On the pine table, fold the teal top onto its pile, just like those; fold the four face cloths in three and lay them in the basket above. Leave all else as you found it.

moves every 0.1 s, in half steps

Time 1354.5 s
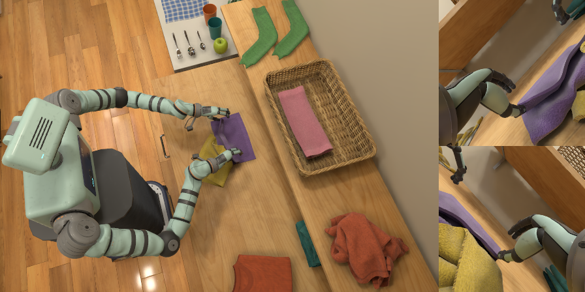C568 R505815366550582527572443539039t513513605i518565605m503565605e442789274 L493819415557582504418557494040t513487604i518435605m503434605e378797431

R515494505497500507500 L512494503498500508500
R516496503497500507500 L512496503499500506500
R516496503497500505500 L514496502499500506500
R514498504496500505500 L514498502499500506500
R514500504497500505500 L512498503499500506500
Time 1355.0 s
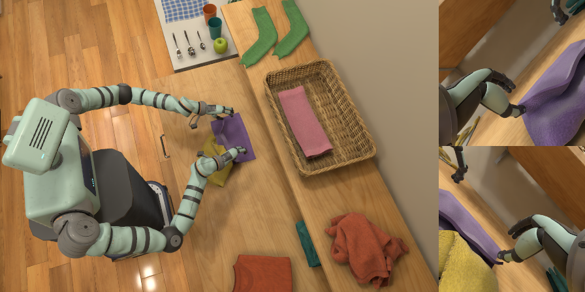C568 R510815367545586524575449541039t513513605i518565605m503565605e445785277 L498819416552586504415552494040t513487604i518435605m503434605e384793433

R514502502497500505500 L512500503499500506500
R514500504498500504500 L512500503500500504500
R512502503498500504500 L510502502500500504500
R508502502498500504500 L506498501500500504500
L503498499
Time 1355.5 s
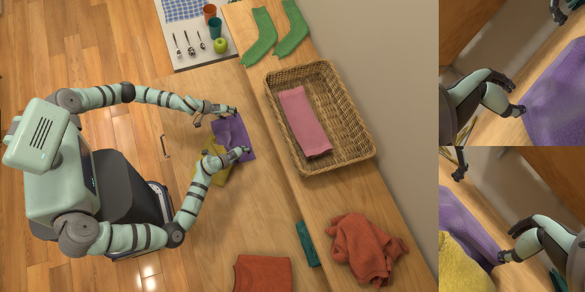C568 R514817369541588523578453542039t513513605i518565605m503565605e447783281 L501820417547588503412547493040t513487604i518435605m503434605e388790433

hold
hold
hold
R498488499497500503500 L497486501499500506500
R498480499495500506500 L497476501499500513500
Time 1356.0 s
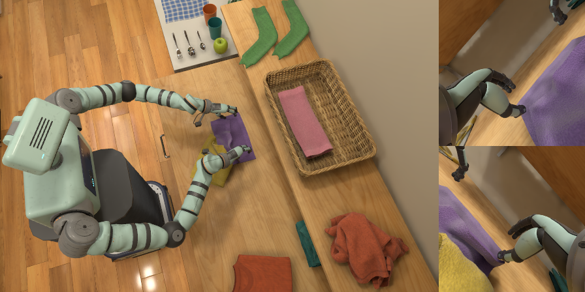C568 R514815369540589521578455542039t513513605i518565605m503565605e448782281 L501819417544590503411544493040t513487604i518435605m503434605e389789433

R498482499496500509500 L494472499500500515500e518466519
R496486498496500509500 L490472498500500515500
R486490498495500511500e508486502 L483472499500500515500
R474496495495500511500e505492498 L478474496498502514500
R468500494494500508500e502498496 L472478494498502514500
